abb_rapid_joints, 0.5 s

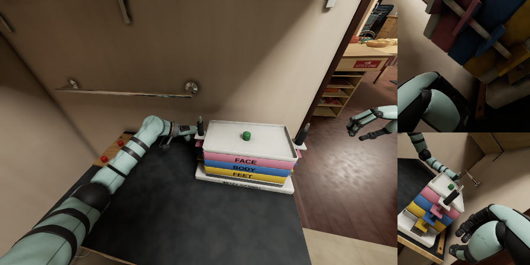R joints 73 64 -24 59 155 -109 -30, 623 -316 197, 5 34 -94, 21 91 35, 14, tips 13 26 105, 18 53 105, 3 53 105. L joints 59 39 -18 70 110 -69 -35, 682 155 47, 23 -37 -90, -40 81 -43, 0, tips 18 -37 68, 15 -40 104, 5 -36 63. Torso joints 132. Base. Head 14 24. Camera 234 22 486, 73 22 -64, 23 -97 -7
T_ROB_R: MoveAbsJ [73.2,64.1,-23.9,58.6,155.3,-109.0,-29.6], vmax, fine, tool0;
T_ROB_R: g_MoveTo 14.0;
T_ROB_R: Set_thumb [13.1,26.1,104.5];
T_ROB_R: Set_index [17.6,52.6,105.3];
T_ROB_R: Set_middle [3.0,52.8,105.4];
T_ROB_L: MoveAbsJ [58.8,38.5,-17.6,70.4,109.9,-68.8,-35.1], vmax, fine, tool0;
T_ROB_L: g_MoveTo 0.0;
T_ROB_L: Set_thumb [18.1,-37.1,67.6];
T_ROB_L: Set_index [14.5,-39.7,104.4];
T_ROB_L: Set_middle [4.7,-36.2,63.0];
Set_torso [132.2];
Set_base [0.0,0.0,0.0];
Set_head [13.9,24.1];

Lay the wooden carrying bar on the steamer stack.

T_ROB_R: MoveAbsJ [73.1,64.1,-23.9,58.6,155.4,-109.0,-29.6], vmax, fine, tool0;
T_ROB_R: g_MoveTo 14.3;
T_ROB_R: Set_thumb [13.1,26.2,104.5];
T_ROB_R: Set_index [17.7,52.6,105.4];
T_ROB_R: Set_middle [2.8,53.3,104.7];
T_ROB_L: MoveAbsJ [61.2,34.8,-18.7,65.7,107.4,-66.8,-37.3], vmax, fine, tool0;
T_ROB_L: Set_thumb [18.4,-37.9,68.2];
T_ROB_L: Set_index [14.3,-39.8,104.7];
T_ROB_L: Set_middle [4.7,-36.2,62.9];
Set_head [13.7,24.2];
